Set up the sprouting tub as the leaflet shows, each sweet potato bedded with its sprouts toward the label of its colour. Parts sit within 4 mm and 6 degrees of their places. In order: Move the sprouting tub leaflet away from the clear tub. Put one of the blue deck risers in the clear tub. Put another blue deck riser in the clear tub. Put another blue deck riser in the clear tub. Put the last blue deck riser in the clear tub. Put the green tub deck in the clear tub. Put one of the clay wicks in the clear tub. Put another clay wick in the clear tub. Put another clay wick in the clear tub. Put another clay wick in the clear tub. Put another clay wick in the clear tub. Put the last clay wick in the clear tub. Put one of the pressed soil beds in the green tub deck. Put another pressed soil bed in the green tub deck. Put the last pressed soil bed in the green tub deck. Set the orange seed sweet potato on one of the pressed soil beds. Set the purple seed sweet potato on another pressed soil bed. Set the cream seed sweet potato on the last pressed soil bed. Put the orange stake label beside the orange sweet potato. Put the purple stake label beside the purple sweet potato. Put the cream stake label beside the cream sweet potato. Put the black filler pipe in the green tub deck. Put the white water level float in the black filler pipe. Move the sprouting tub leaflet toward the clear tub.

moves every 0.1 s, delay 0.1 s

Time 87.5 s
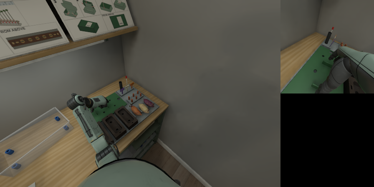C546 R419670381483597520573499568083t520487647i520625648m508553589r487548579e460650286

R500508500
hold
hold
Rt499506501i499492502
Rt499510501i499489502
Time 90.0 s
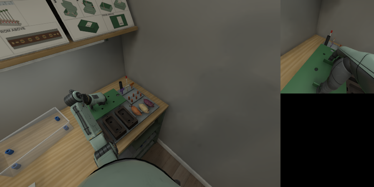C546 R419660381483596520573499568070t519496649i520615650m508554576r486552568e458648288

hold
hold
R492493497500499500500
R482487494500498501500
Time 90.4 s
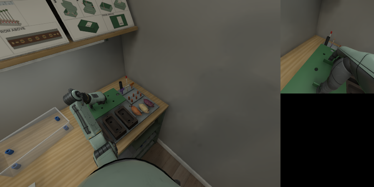C546 R419659381483596520573499568070t519496649i520615650m508554576r486552568e457647289

R471483490499497501500t503542500
R463482487499496502500
R458484484500496502500
R456489480501496501500
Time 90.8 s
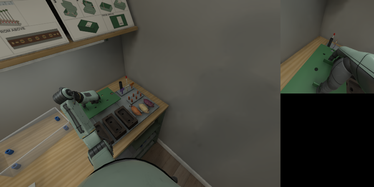C546 R407652377480596518570501571070t519496649i520615650m508554576r486552568e451643289

R455492477502496500500
R455493475502497500500
R455495473501497500500
R455495472501497500500
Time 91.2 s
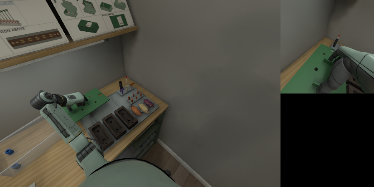C546 R387649367479596519566500575070t520496649i520615650m508554576r486552568e440639285

R456495471501497500500
R457495470501497500500
R459495469501497500500
R459495468501497500500
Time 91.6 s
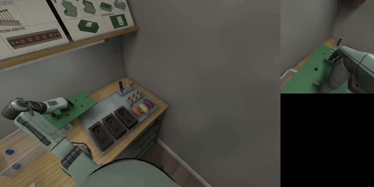C546 R367647354479596520563498578070t520496649i520615650m508554576r486552568e430634279

R460495467500497500500
R461495466
R462495465500498500500
R463496464
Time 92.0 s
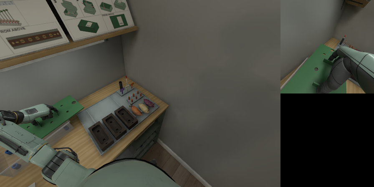C546 R349646340479596520560497580070t520496649i520615650m508554576r486552568e420626272

R465497462499498500500
R469499463498499499500
R476505470498499499500
R484510478498499500500
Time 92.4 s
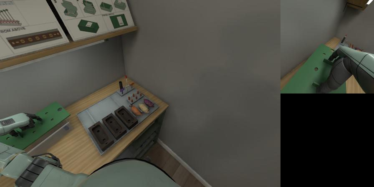C546 R334645323480596518559497581070t520496649i520615650m508554576r486552568e411616264

R493511489
R498509497499500500500
R501506500
R501502500
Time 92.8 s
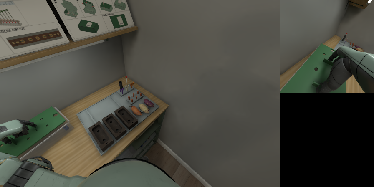C546 R329650317480597516558498581070t520496649i520615650m508554576r486552568e408613261

hold
R500499500
hold
hold
